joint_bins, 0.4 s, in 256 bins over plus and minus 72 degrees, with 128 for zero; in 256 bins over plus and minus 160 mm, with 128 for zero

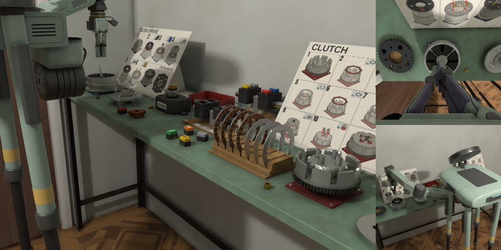R joints -91 110 81 63 76 107 24, 559 504 164, 0 0 -100, -1 -100 0, 0. Torso joints 591. Base. Camera -68 -984 356, 57 76 -31, 81 -59 1

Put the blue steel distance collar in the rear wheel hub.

128 128 128 128 128 128 128 2 128 141 81 128
